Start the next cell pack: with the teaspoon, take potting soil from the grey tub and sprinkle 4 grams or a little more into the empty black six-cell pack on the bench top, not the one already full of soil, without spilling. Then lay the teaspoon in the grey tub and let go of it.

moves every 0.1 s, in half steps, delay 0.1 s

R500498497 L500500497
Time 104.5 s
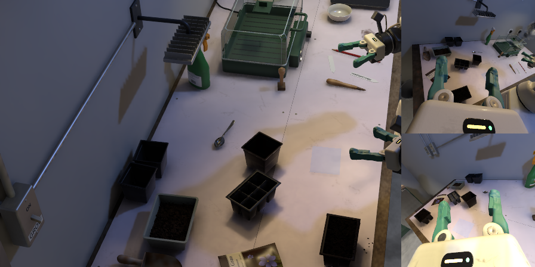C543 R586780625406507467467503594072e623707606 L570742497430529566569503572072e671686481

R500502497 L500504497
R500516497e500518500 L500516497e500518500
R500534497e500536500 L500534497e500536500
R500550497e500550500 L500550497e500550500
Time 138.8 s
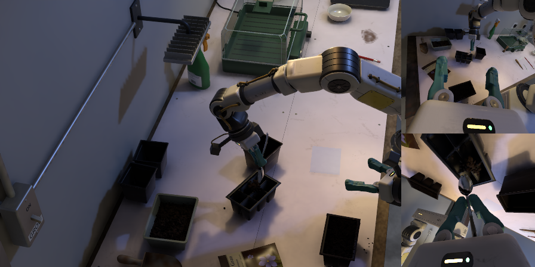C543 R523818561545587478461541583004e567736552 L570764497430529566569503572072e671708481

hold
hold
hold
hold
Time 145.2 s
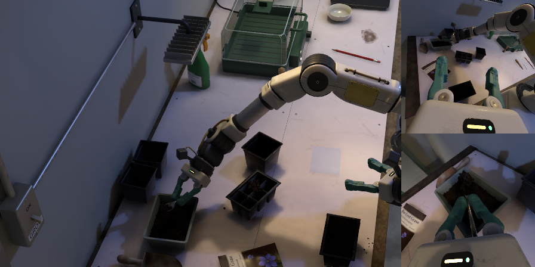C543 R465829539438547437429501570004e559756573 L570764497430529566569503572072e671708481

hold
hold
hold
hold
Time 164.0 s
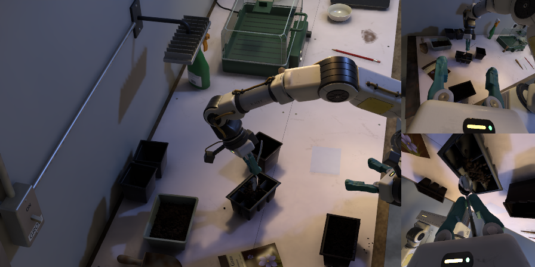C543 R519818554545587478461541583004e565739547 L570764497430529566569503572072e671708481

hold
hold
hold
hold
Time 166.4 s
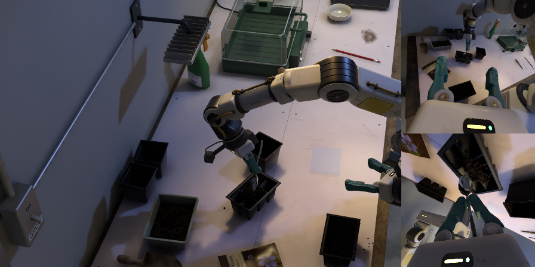C543 R519818554545587478461541583004e565739547 L570764497430529566569503572072e671708481

hold
hold
hold
hold
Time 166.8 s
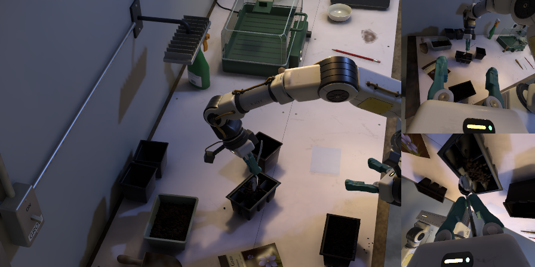C543 R519818554545587478461541583004e565739547 L570764497430529566569503572072e671708481

hold
hold
hold
hold
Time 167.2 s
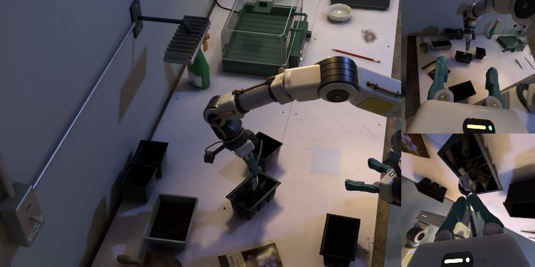C543 R519818554545587478461541583004e565739547 L570764497430529566569503572072e671708481

hold
hold
hold
hold
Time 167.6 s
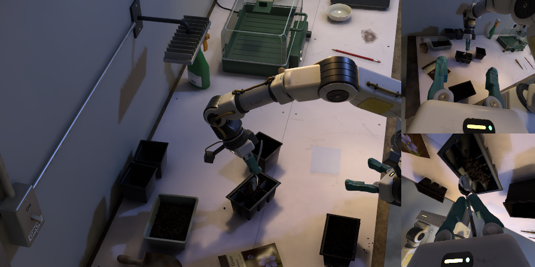C543 R519818554545587478461541583004e565739547 L570764497430529566569503572072e671708481

hold
hold
hold
hold
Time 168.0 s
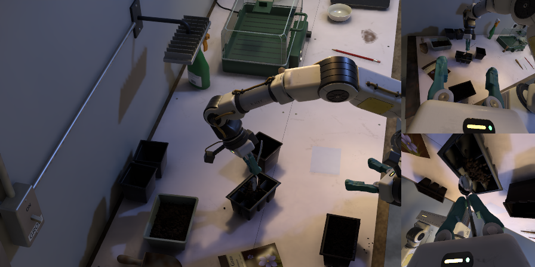C543 R519818554545587478461541583004e565739547 L570764497430529566569503572072e671708481

hold
hold
hold
hold
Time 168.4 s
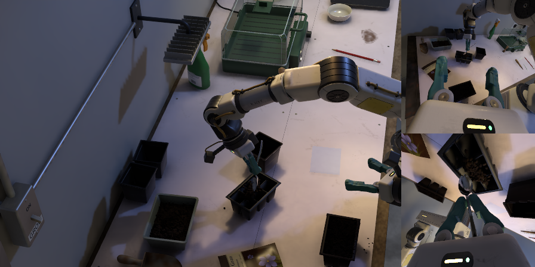C543 R519818554545587478461541583004e565739547 L570764497430529566569503572072e671708481

hold
hold
hold
hold
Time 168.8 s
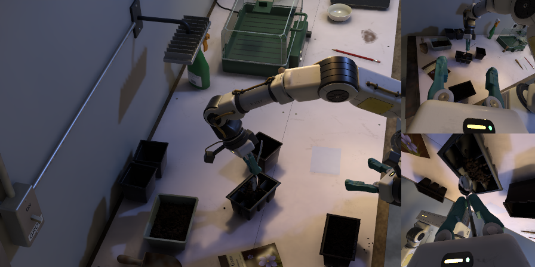C543 R519818554545587478461541583004e565739547 L570764497430529566569503572072e671708481

hold
hold
hold
hold
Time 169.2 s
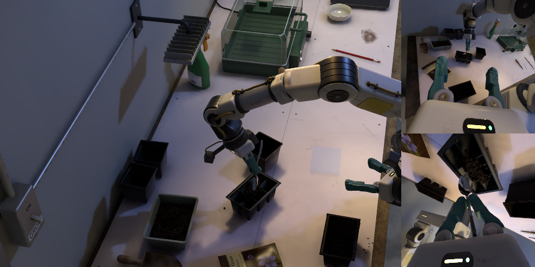C543 R519818554545587478461541583004e565739547 L570764497430529566569503572072e671708481

hold
hold
R502492499499500506500
R499486498498500510500
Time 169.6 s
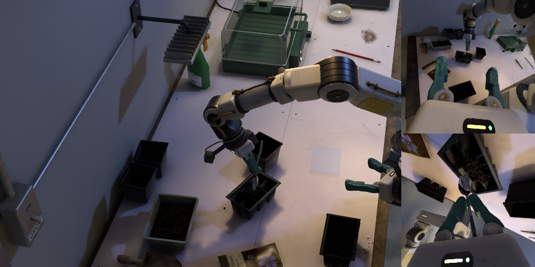C543 R519818554544587478461540583004e565739547 L570764497430529566569503572072e671708481

R489482493495498519500e514482489
R477486488494496525500e514486486
R458492480493494533500
R444500475493494536500
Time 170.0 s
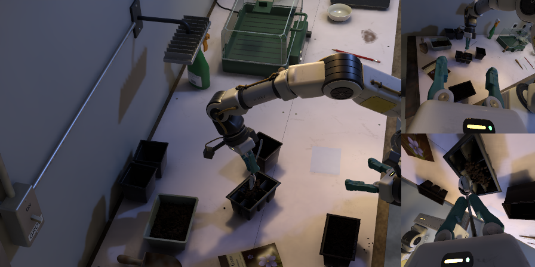C543 R516816552534591476455538581004e568736546 L570764497430529566569503572072e671709481

R433504471493492539500
R428508471494492541500
R425510470494492541500
R425512470493492542500
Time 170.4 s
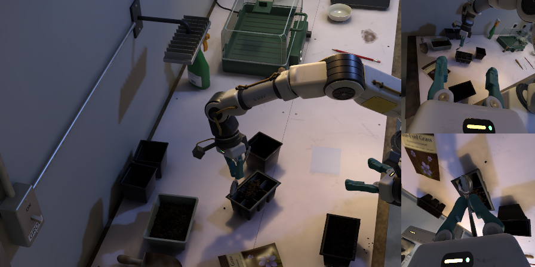C543 R503817547512596473443529577004e567737545 L570764497430529566569503572072e671709481

R424514469493490542500
R425514470493490542500
R422514470493492542500
R422514470493492542500
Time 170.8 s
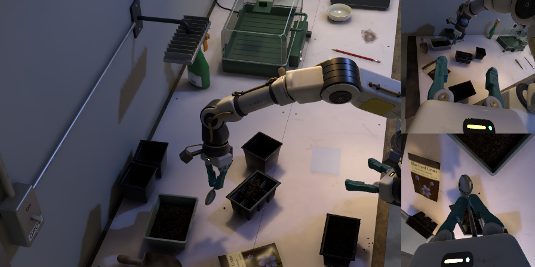C543 R486821541487594468431515571004e565740546 L570764497430529566569503572072e671709481

R419514470493492542500
R419514470493492542500
R421516471493492542500
R423518472494492541500
